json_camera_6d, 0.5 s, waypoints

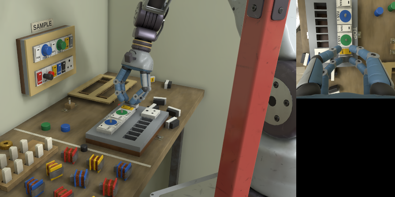R -57 0 1025, -23 97 12, -92 -26 29, 17, tips 18 -17 147, 18 16 146, -18 16 147, -18 -16 147. Base. Camera 1265, 5 -91 -40
{"arm": {"position": [-0.057, 0.000, 1.025], "rotation": [-0.313, 0.043, -0.949, -0.921, -0.258, 0.292], "gripper": 0.017, "thumb": [0.018, -0.017, 0.147], "index": [0.018, 0.016, 0.146], "middle": [-0.018, 0.016, 0.147], "ring": [-0.018, -0.016, 0.147]}, "base": [0.000, 0.000, 0.000]}

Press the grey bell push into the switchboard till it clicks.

{"arm": {"position": [-0.061, 0.024, 1.034], "rotation": [-0.313, 0.045, -0.949, -0.921, -0.259, 0.291], "gripper": 0.017, "thumb": [0.018, -0.017, 0.147], "index": [0.018, 0.017, 0.147], "middle": [-0.018, 0.017, 0.147], "ring": [-0.018, -0.017, 0.147]}, "base": [0.000, 0.000, 0.000]}
